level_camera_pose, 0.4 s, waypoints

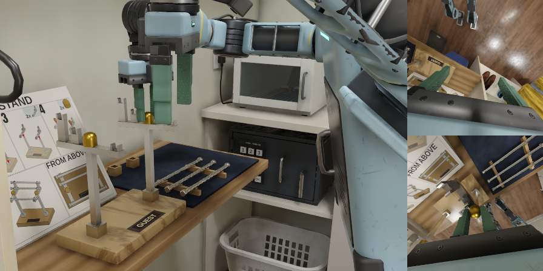R -119 231 962, 2 100 -2, 78 0 63, 25. L -37 128 597, 0 100 0, -17 0 -98, 110. Base. Camera 462, 0 28 96, 100 -2 0
R470558491502600498578500563025 L491532399500600500483500402110 B500500500

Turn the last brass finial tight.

R470558491503600498599497484000
